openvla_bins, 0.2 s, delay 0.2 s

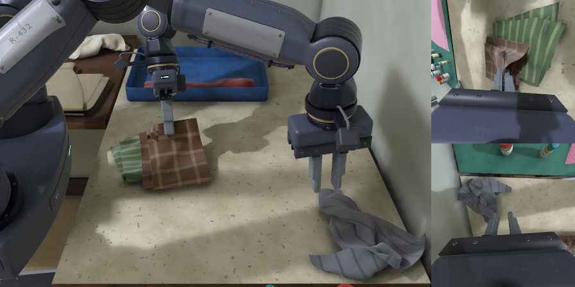R 174 60 698, 10 80 59, -99 15 -4, 22. L -100 -31 954, 10 99 8, -15 -6 99, 3. Base. Camera 611, 0 -81 -59

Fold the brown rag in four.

128 128 128 128 128 128 50 128 129 128 128 128 128 8 128 128 128
